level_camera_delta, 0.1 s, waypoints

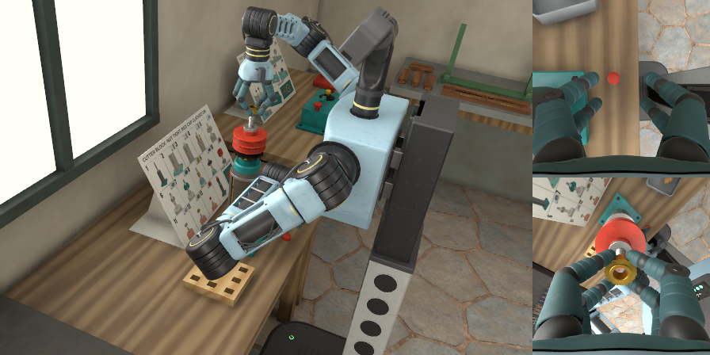R 23 524 1166, 2 100 -2, 95 -1 31, 11, tips 20 -13 129, 19 13 129, -19 13 129, -19 -14 130. L 163 852 1147, 28 87 40, 91 -10 -41, 52, tips 19 34 131, 19 -34 131, -19 -33 131, -19 34 131. Base. Camera 954, 6 53 85, 99 -11 0

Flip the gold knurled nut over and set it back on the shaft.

R480479505443565466489t498515494i503473484m503472483r502530481 L471378439507529464501t500500500i500499500m500500500r500500500 B500500500
